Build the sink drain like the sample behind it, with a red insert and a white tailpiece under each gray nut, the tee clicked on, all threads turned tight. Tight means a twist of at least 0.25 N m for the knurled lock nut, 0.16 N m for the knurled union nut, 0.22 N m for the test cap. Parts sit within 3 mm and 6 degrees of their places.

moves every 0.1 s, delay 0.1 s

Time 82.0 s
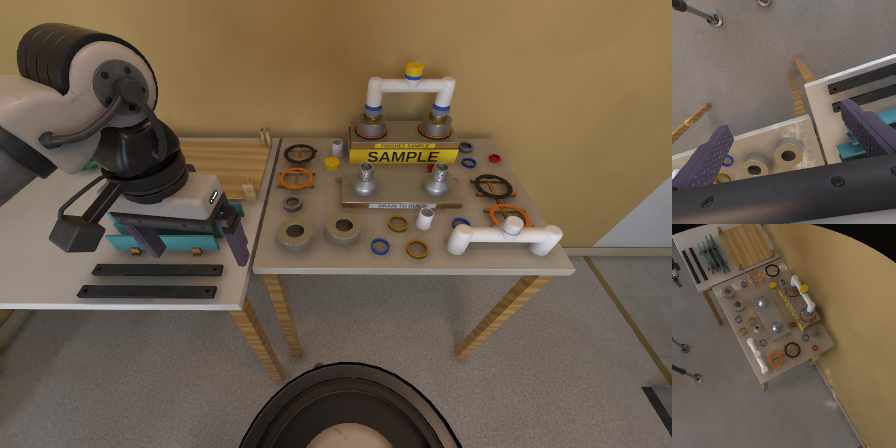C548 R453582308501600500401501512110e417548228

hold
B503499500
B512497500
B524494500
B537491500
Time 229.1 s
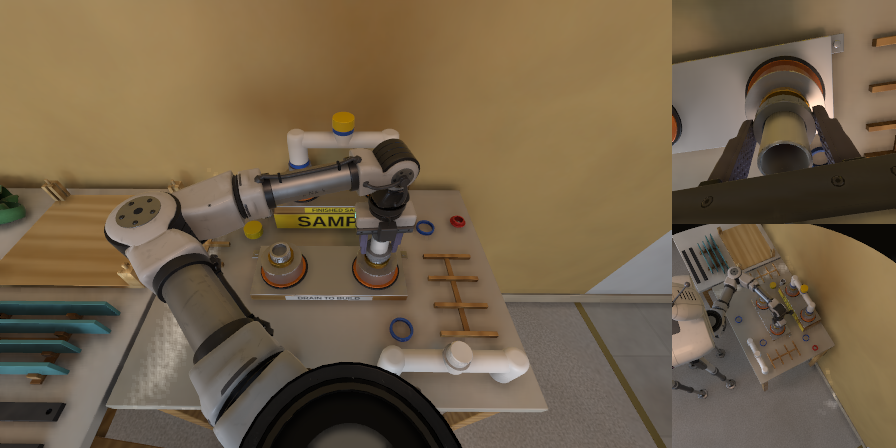C548 R523630346501600501600499494057e438576313

R500500497499561502510e500500501
R500500497500548502509
R499500497500532501500
R499499498500516501500
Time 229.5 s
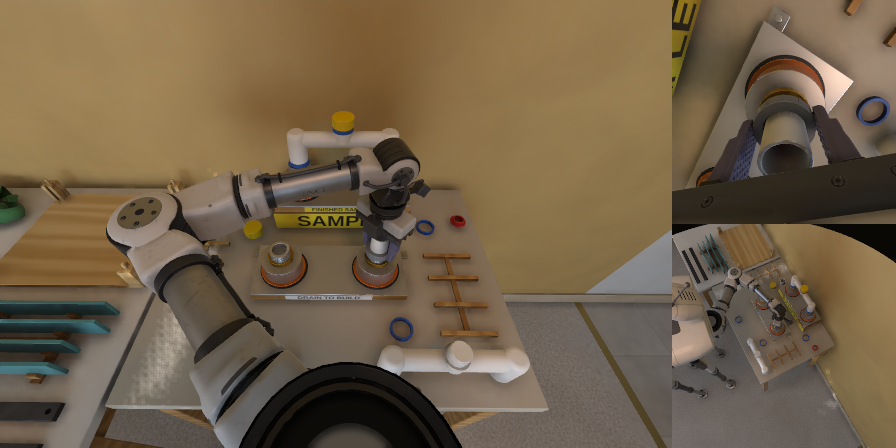C548 R523630346501600500564500423057e438576314

hold
hold
R500501500
hold
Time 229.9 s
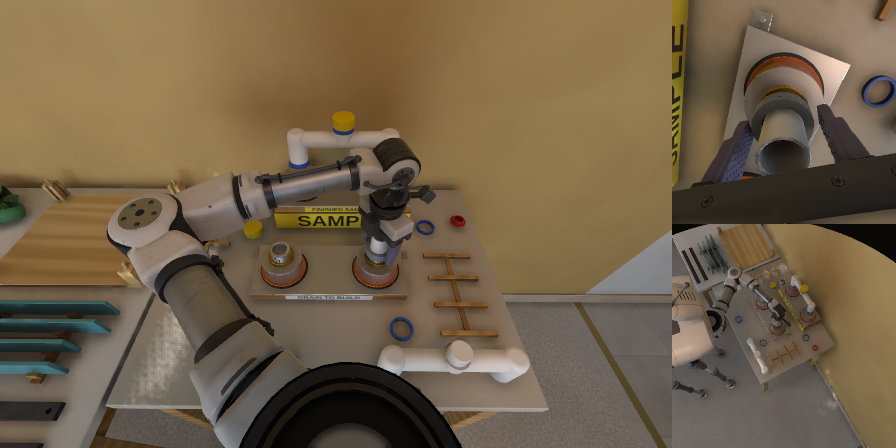C548 R523630345500600500552500415066e438577314

hold
hold
R500500500500475500500
R500500500500450500500e500495500
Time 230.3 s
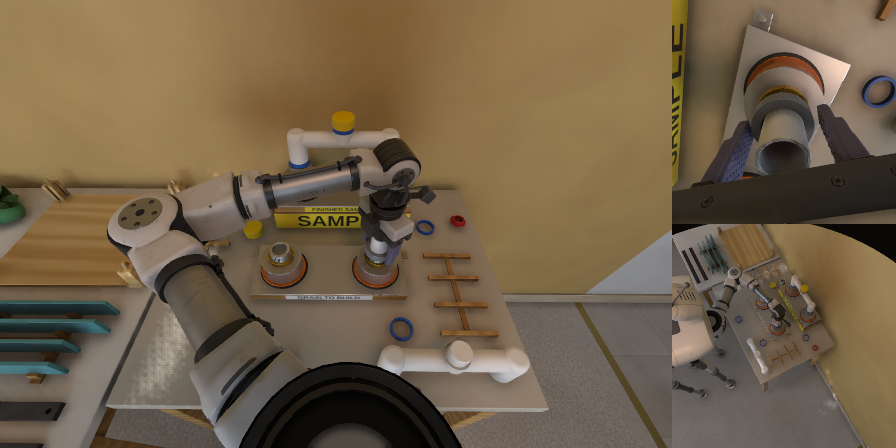C548 R523630345500600500554500416066e438577314

R501500500500438500500
R500500500500437500500e500494500
R500500500500436499500
R500500500501436500500e498496499
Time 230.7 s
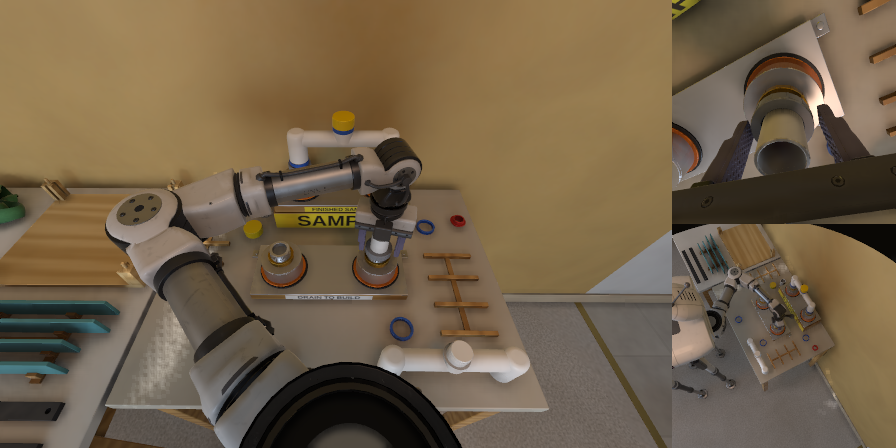C548 R523630345500600500599500487066e438575314

R500500500500437500500
R500500500500437500500e500495500
R500500500500436499500e500492499
R500500500501436500500
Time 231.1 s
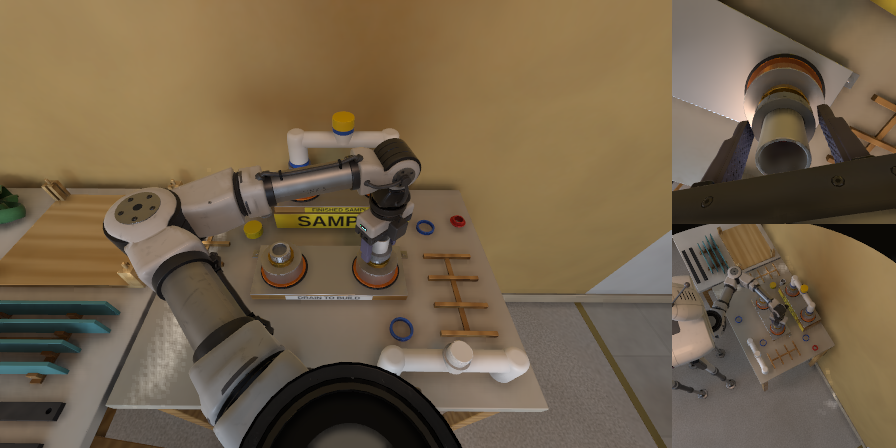C548 R523630345500600500572500569066e438574314

R500500500500436500500
R500500500500437500500e500495500
R500500500500437499500
R500499500501437500500e499492499
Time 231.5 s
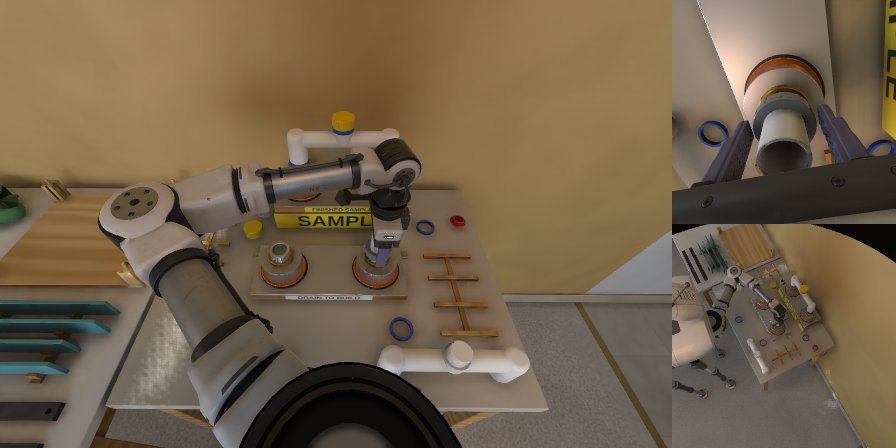C548 R523630345500600500491500600066e438572314

R500500500500436500500
R500500500500436500500e501492500
R500500500500436499500
R500500500500437499500e501491499
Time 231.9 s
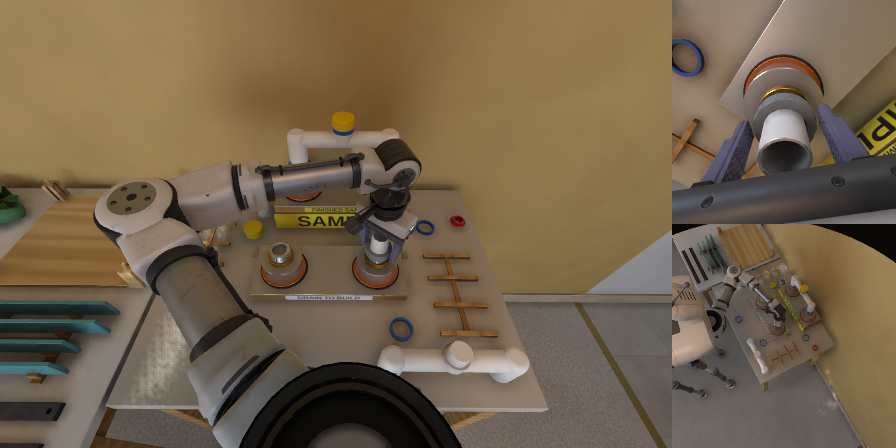C548 R523630345500600500416500554066e438570313

R500500500500437500500
R500500500500436500500e502490500
R501500500500436500500
R500500500500439499486e501493499
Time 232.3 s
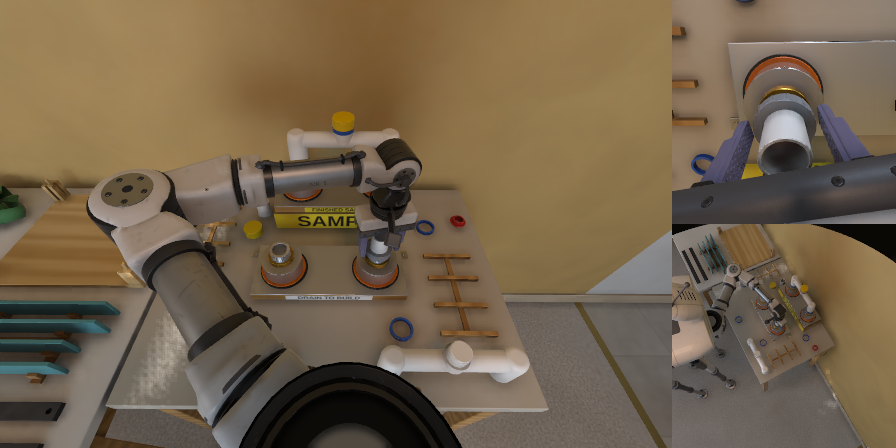C548 R523630345500600500405500468066e438566313

R500500500500453500500
R499500499500473500500
R500500499500509500500
R500500500500542500500e499504500
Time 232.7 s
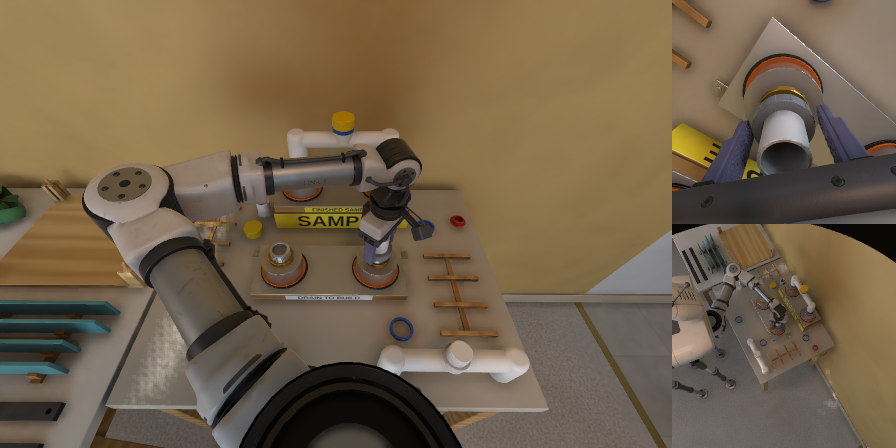C548 R523630345500600500435500424058e438564313

R500500499500560500500
R500500500500564500500e499506500
R500500500500564500494
R500500500500564501500
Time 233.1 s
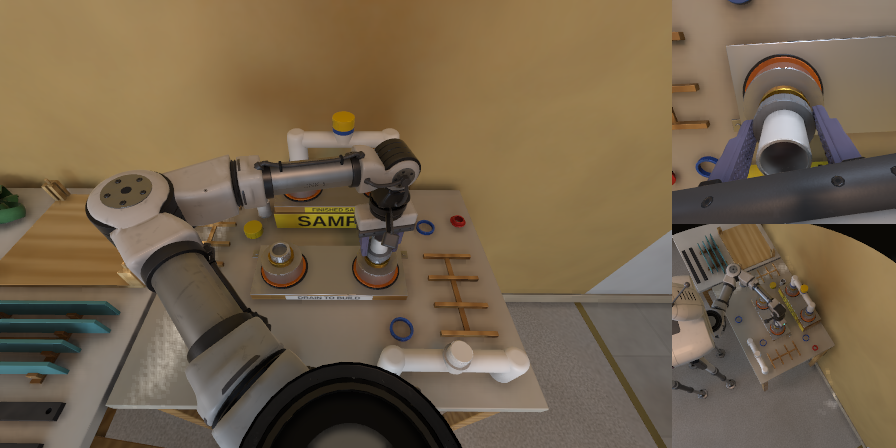C548 R523630345500600500400500495057e438566313

R501500500500564501500e501507502
R501500500500564501500
R501500500500564501500e500503501
R501500500500563501500
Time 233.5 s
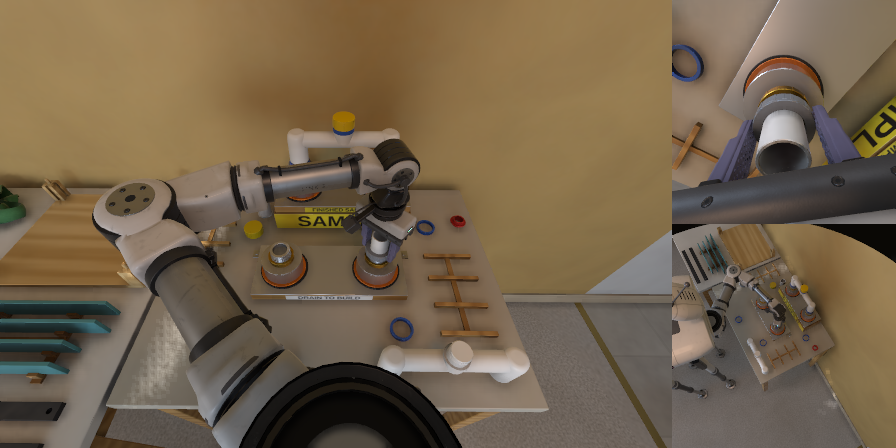C548 R523630345501600500434500575057e438570313

R501500499500563501500
R501500499500564501500e500504501
R501500499500564500500
R501500499500564500500
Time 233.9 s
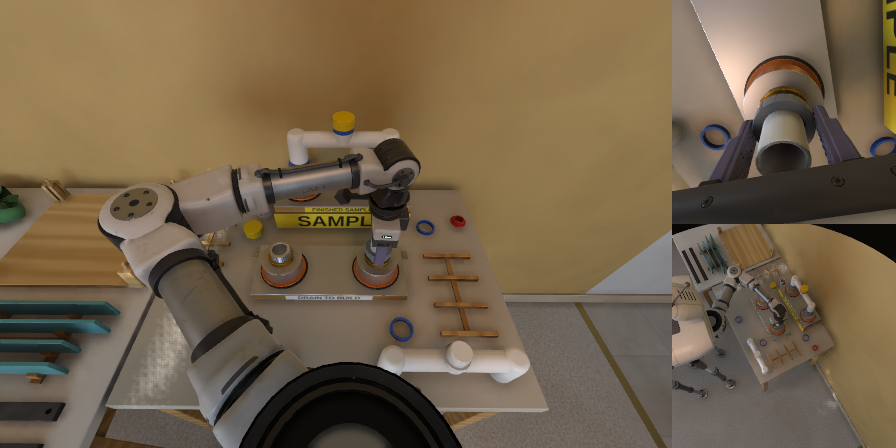C548 R523630345500600500517500598057e438572313

R501500499500564500500e500503500
R501500499500564500500
R501500498500564500500
R501500498500564500500e500503500
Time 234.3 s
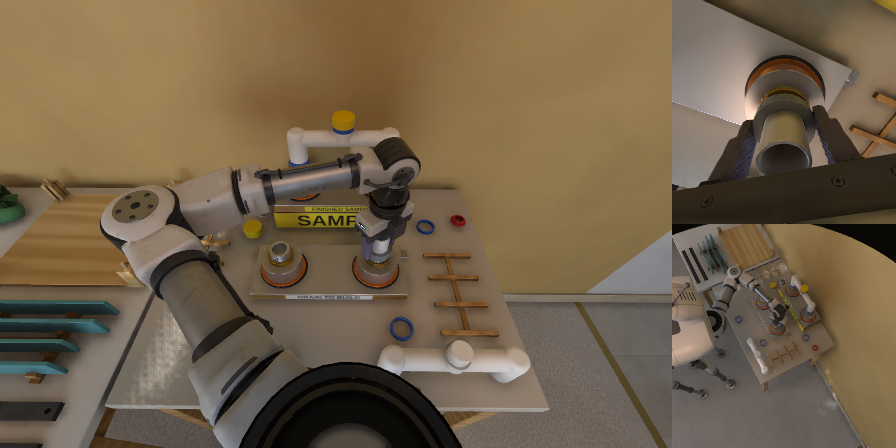C548 R523630346500600500593500538057e438574313

R501500498500564501500
R501500498500564501500
R501500498499564501500e500505501
R500500498499561501510
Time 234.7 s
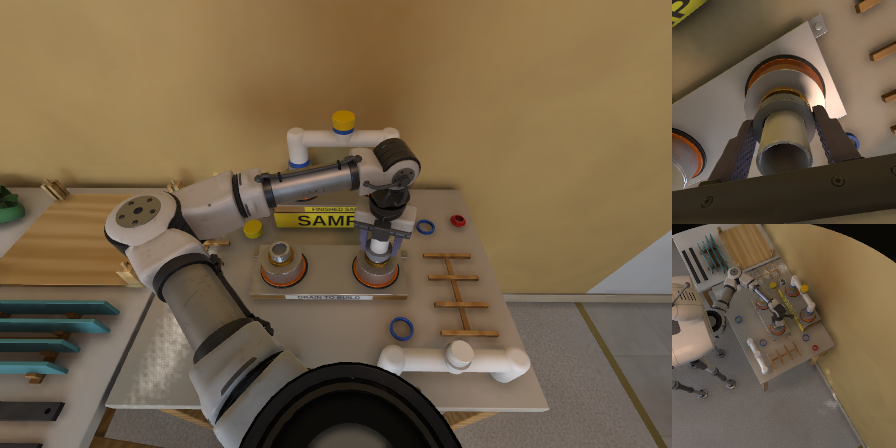C548 R523630345501600501592500461057e438576313

R500500498499548501509
R500500498500531501500e501500501
R500499500500515501500
hold
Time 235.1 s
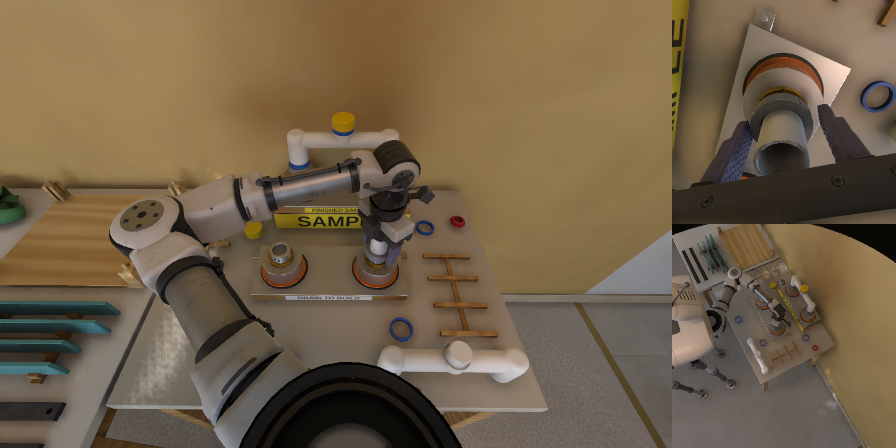C548 R523631345500600500553500415066e438578314

R500500500500501500500
hold
hold
hold
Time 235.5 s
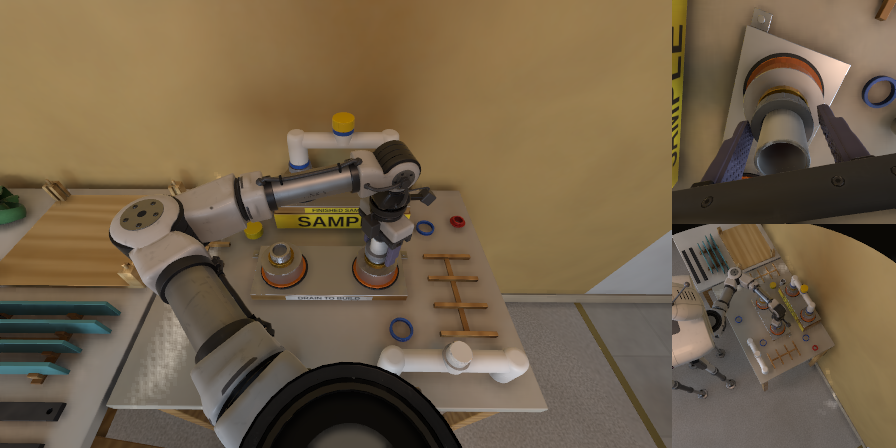C548 R523631345500600500552500415066e438578314

R500500500500476500500
R500500500500453500500e500496500
R500500500500441500500
R500500500500440500500e500494500
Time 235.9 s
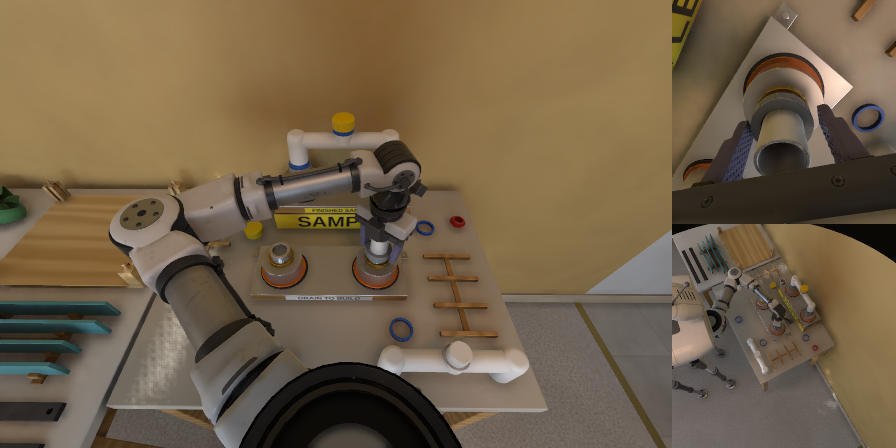C548 R523631345500600500582500443066e438577314

R500501500500440499500
R500500500500440500500e498496499
R500499500500440500500
R500500500500440500500e500495500
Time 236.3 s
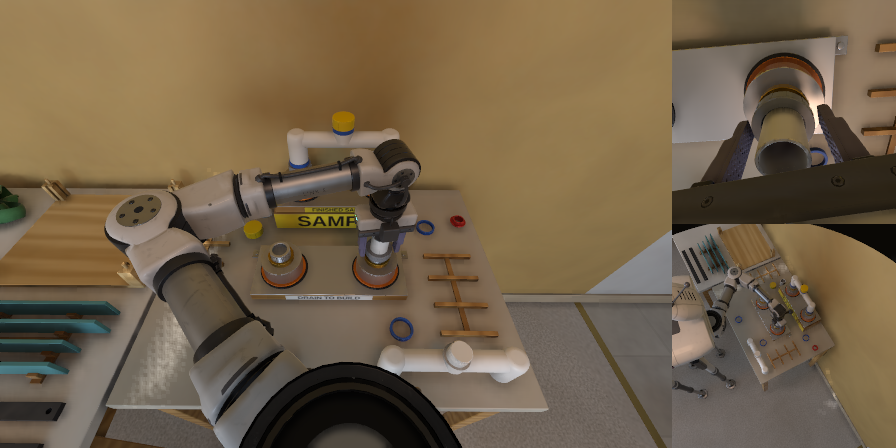C548 R523630345500600500597500524066e438576314

R500501500501440500500
R500500500501440500500e499493499
R500500500500440500500
R500499500500440499500e500493499
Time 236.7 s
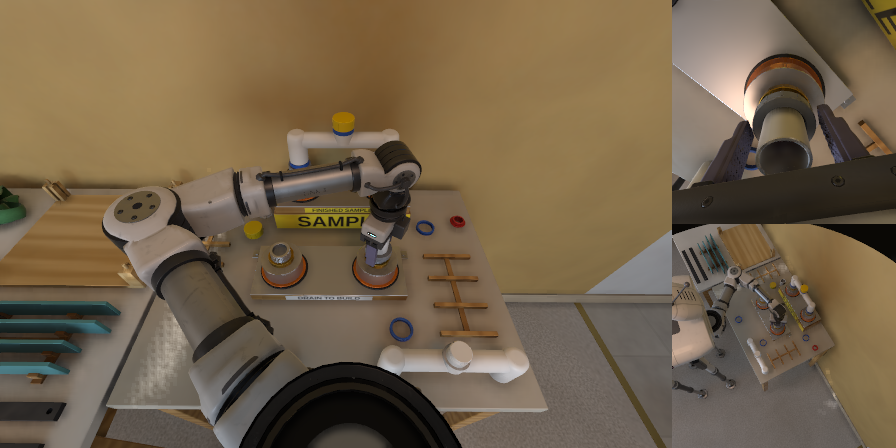C548 R523630345500600500546500589066e438573314

R500499500500440499500
R500500500500440500500
R500501500500440500500e500495500
R500501500500441500500
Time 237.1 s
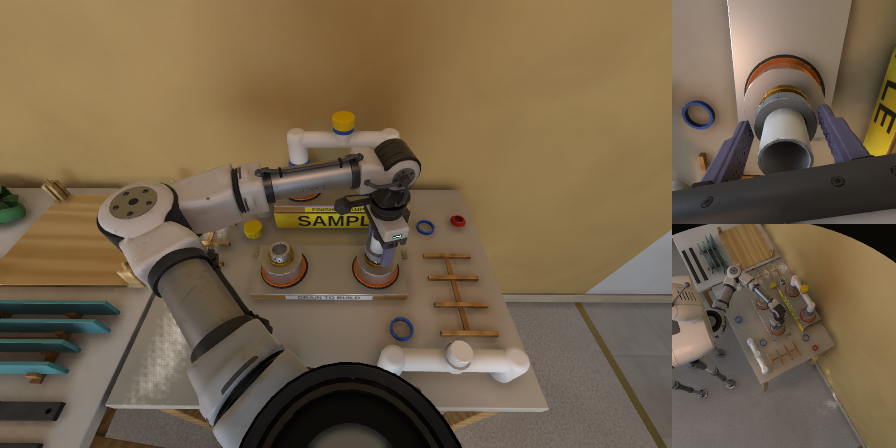C548 R523630345500600500454500589066e438571314

R500500500500440500500e499492499
R500500500500440500500
R500500500500440500500e499493499
R500500500500443499486
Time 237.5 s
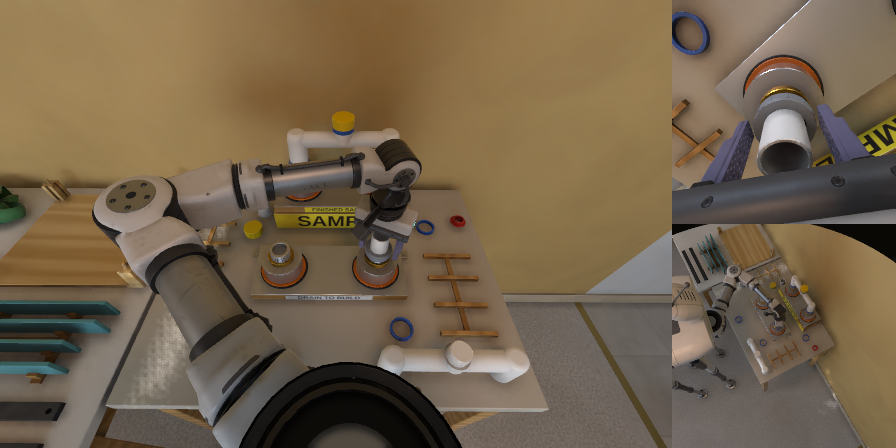C548 R523630345500600500406500535066e438569314

R500500500500455500500e499494499
R500500500500473500500
R500500500500508500500
R500500500500540500500e499505500
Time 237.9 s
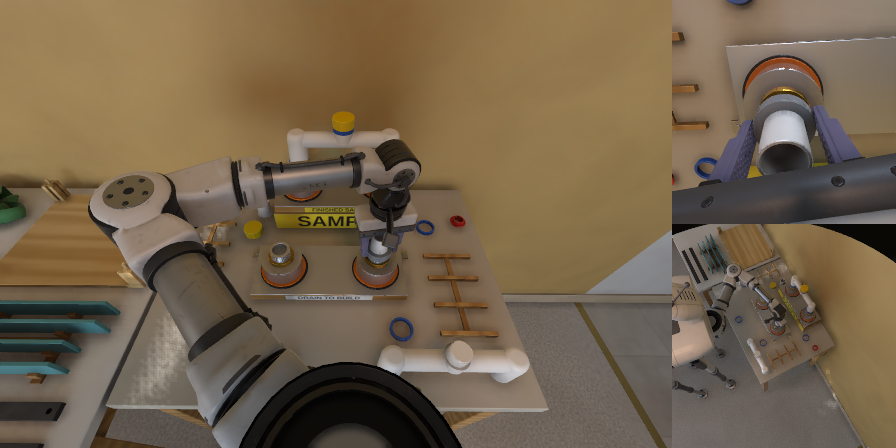C548 R523631345500600500401500483057e438567313

R501500500500558500500
R501500500500561500494e499504500
R501499500500561500500
R501499500500561500500
